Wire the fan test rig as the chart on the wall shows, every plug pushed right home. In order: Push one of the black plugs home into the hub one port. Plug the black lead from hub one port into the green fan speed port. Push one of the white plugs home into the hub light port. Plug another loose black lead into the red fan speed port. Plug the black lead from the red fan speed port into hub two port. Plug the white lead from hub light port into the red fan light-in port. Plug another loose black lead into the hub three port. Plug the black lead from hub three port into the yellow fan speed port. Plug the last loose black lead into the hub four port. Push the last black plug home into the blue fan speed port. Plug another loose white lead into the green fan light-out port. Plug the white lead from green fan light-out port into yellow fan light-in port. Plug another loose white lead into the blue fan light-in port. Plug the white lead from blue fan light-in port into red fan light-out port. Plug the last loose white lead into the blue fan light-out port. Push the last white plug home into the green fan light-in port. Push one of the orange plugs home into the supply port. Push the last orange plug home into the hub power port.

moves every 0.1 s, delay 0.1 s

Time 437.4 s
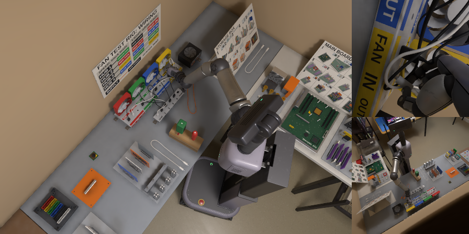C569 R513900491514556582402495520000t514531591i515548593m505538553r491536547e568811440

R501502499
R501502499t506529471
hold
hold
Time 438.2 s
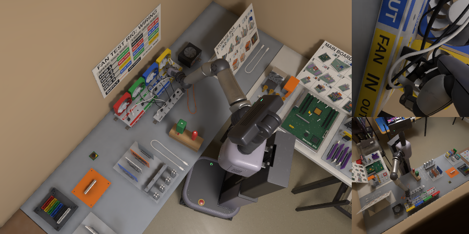C569 R513900491514556582402494520000t513534590i515551592m505538553r491536547e568812441

R501497500
R502496501
R503496502
R503498501
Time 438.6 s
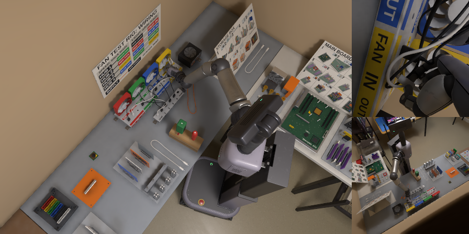C569 R513900491514556582402495520000t514534590i515551592m505538553r491536547e569812441

R502500500
R501502500
hold
R500503500
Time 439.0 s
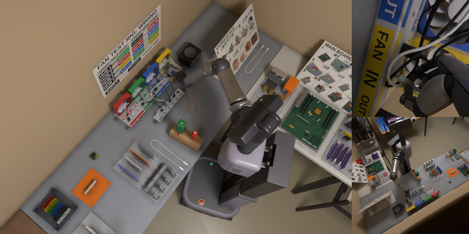C569 R513900491514556582402495520000t514534590i515551592m505538553r491536547e569812441

R501503499
hold
R501502500
hold
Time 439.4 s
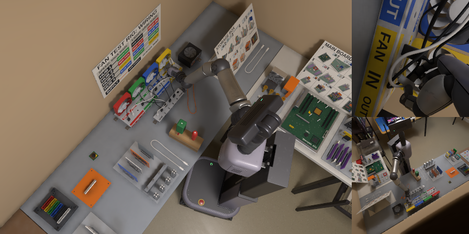C569 R513900491514556582402494520000t514534590i515551592m505538553r491536547e569812441

hold
hold
hold
R499501496501500500500
R498501492501500501500
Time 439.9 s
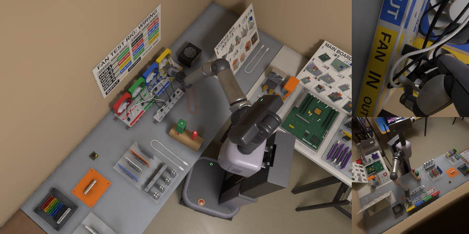C569 R514900491514556582402494520000t514534590i515551592m505538553r491536547e569812441

R498501491
R499502493
R500504495500500501500
R501506496
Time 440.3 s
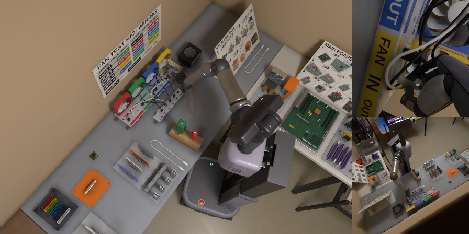C569 R513901490513555582402493520000t512535590i515552592m505538553r491536547e568812441

R501507497500499502500
R501508498
R501508498
R501508498
